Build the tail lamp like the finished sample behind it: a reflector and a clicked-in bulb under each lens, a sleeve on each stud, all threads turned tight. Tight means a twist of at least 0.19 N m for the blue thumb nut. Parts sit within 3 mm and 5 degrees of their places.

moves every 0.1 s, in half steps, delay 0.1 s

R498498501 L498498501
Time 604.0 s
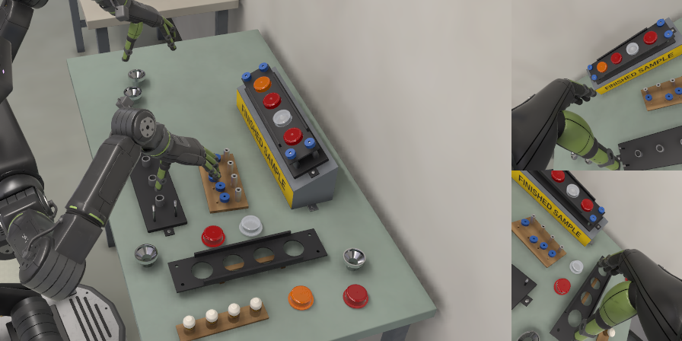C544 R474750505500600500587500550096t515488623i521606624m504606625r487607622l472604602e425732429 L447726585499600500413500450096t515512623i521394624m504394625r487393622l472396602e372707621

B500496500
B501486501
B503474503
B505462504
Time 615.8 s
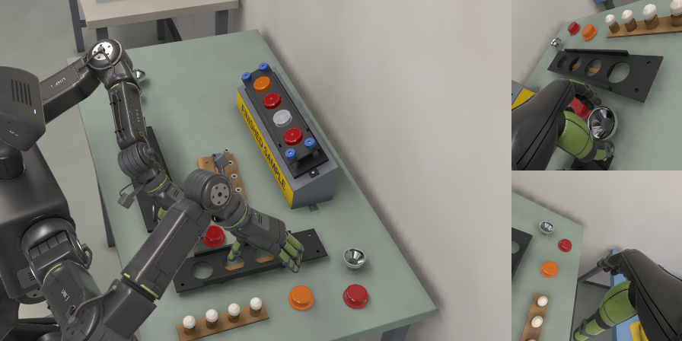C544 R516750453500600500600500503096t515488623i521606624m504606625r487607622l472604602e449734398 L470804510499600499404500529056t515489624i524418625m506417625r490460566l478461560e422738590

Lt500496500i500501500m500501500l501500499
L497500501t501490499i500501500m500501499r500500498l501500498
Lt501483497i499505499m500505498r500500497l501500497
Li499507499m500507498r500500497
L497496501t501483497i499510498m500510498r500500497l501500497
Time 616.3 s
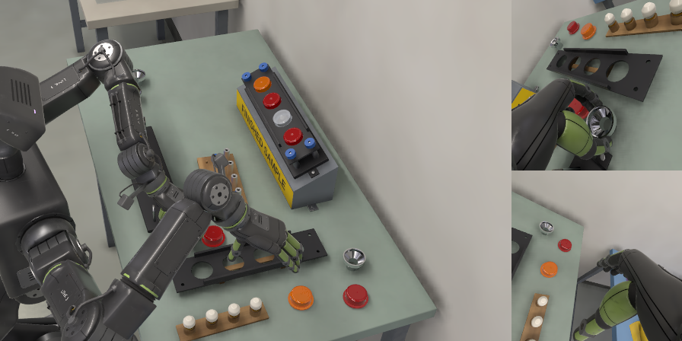C544 R516750453500600500600500503096t515488623i521606624m504606625r487607622l472604602e449734398 L470804510500600499404500529047t515483624i524421625m506421625r490460564l479461558e423739590

L497482503r500500497
L496462505i499510499r500500497l500500498
L492440518501498498500i499509499r500500497l500500498
L484426530501496498500
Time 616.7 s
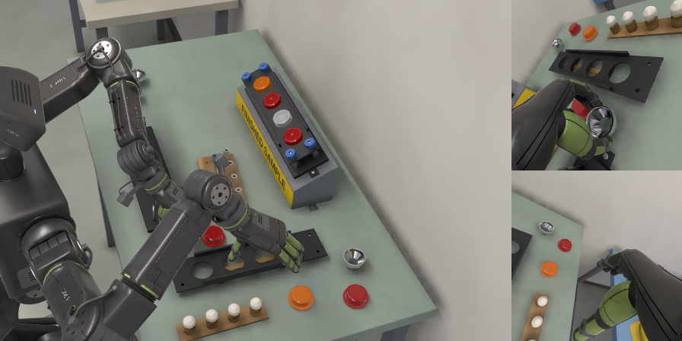C544 R516750453500600500600500503096t515488623i521606624m504606625r487607622l472604602e449734398 L470801510500600500404500529046t515483624i524422625m506422625r490460561l479461555e421737590

L474424546500494500500r500499497l500499498e456460532
L468434559502492501500
L462460572502490501500
L459486579500490500500r499499499l500499499
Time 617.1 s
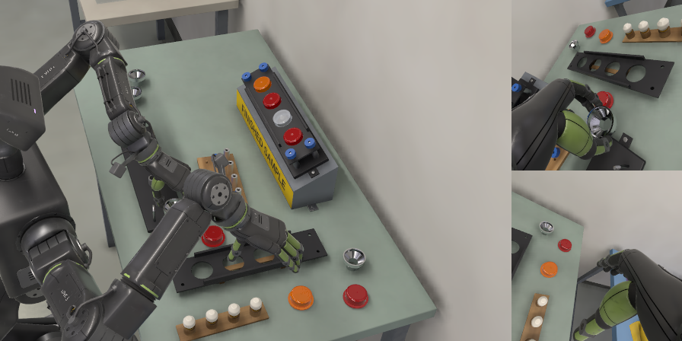C544 R516750453500600500600500503096t515488623i521606624m504606625r487607622l472604602e449734398 L465786520500600500403500524046t515483624i524422625m506422625r490460558l479460552e412729598

L459504579500488500500
L462514572500490500500e446508550
L473518552500492500500r500498499l500499499
L483516532
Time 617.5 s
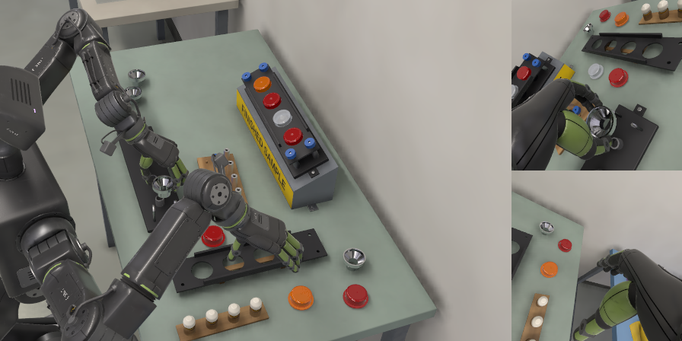C544 R516750454500600500600500503096t515488623i521606624m504606625r487607622l472604602e449734398 L457786536501600500401501516046t515483624i524422625m506422625r490459557l478459552e400731611

L491510516
L496504505501500503500
hold
hold
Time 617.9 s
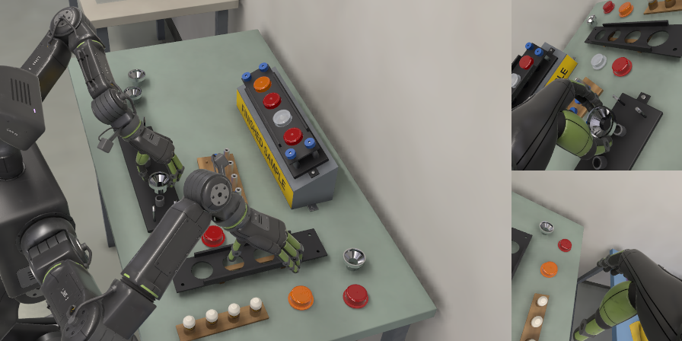C544 R516750453500600500600500503096t515488623i521606624m504606625r487607622l472604602e449734398 L455788540500600500401500514046t515483624i524422625m506422625r490457556l478458551e397732614

L496516501
L493534502498500499500
L495544503
L497542501
